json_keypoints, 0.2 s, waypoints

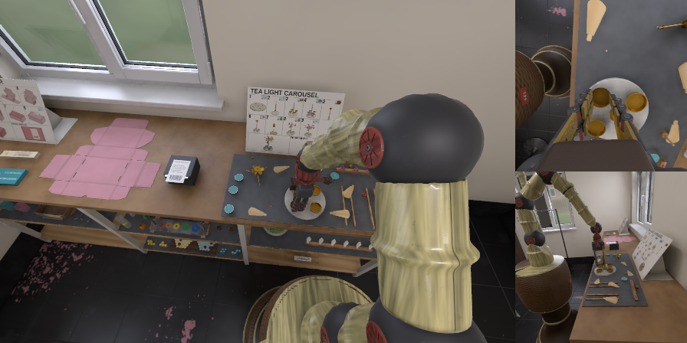R 458 46 60, 0 0 -100, 100 9 0, 35. Base. Camera 44 193 865, 57 1 -82, 2 -100 0
{"arm": {"points": [458.1, 45.4, 180.3, 430.6, 43.3, 60.3, 485.5, 48.2, 60.3]}, "base": [0.0, 0.0, 0.000]}

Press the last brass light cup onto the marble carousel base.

{"arm": {"points": [458.4, 45.3, 181.1, 430.2, 43.4, 60.9, 488.2, 48.0, 61.3]}, "base": [0.0, 0.3, 0.000]}
